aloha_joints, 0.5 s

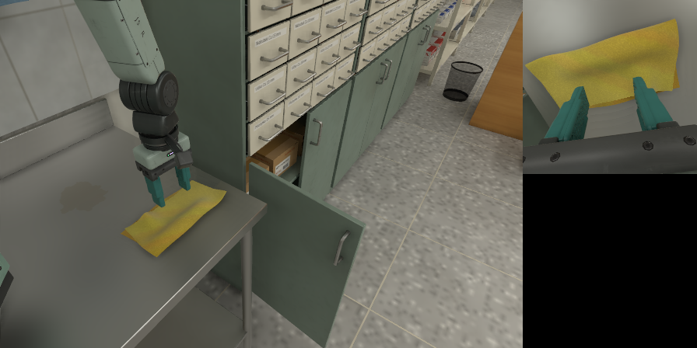R joints 63 49 11 116 -32 18 -65, 247 -373 933, -1 -2 -100, -65 76 -1, 56. Camera -292 -459 1407, 76 -14 -63, -17 -99 2
[1.102, 0.849, 0.199, 2.028, -0.561, 0.311, -1.137, 0.59]

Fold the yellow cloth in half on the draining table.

[1.146, 0.854, 0.239, 2.024, -0.591, 0.334, -1.219, 0.62]
